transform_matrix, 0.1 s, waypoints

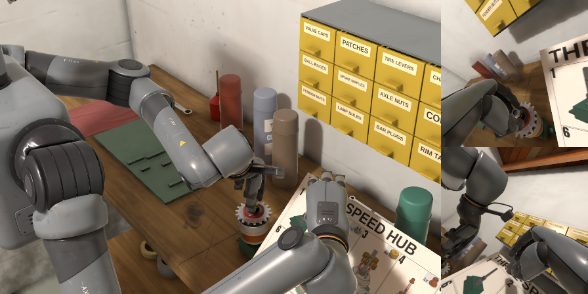R 472 -358 1131, 62 55 -56, 40 39 83, 12, tips 17 32 124, 25 61 124, 6 61 124, -14 61 121. L 447 -198 1042, 1 0 -100, -77 -64 -1, 22, tips 17 -27 124, 25 -66 124, 6 -66 125, -13 -40 67. Base. Camera -139 -918 1780, 48 69 -54, 80 -60 -5
right matrix: -0.677 0.401 0.618 0.472 0.736 0.390 0.554 -0.358 -0.019 0.829 -0.559 1.131; gripper: 0.012; thumb: 0.017 0.032 0.124; index: 0.025 0.061 0.124; middle: 0.006 0.061 0.124; ring: -0.014 0.061 0.121
left matrix: 0.636 -0.772 0.011 0.447 -0.772 -0.636 -0.004 -0.198 0.010 -0.006 -1.000 1.042; gripper: 0.022; thumb: 0.017 -0.027 0.124; index: 0.025 -0.066 0.124; middle: 0.006 -0.066 0.125; ring: -0.013 -0.040 0.067
base: 0.000 0.000 0.000

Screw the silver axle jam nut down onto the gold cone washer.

right matrix: -0.677 0.401 0.617 0.472 0.736 0.390 0.554 -0.359 -0.019 0.829 -0.559 1.131; thumb: 0.017 0.032 0.123; index: 0.025 0.061 0.125; middle: 0.006 0.061 0.125
left matrix: 0.630 -0.776 0.009 0.448 -0.776 -0.630 -0.001 -0.197 0.006 -0.006 -1.000 1.042; gripper: 0.010; thumb: 0.017 -0.035 0.124; index: 0.025 -0.062 0.124; middle: 0.006 -0.058 0.125
base: 0.000 0.000 0.001
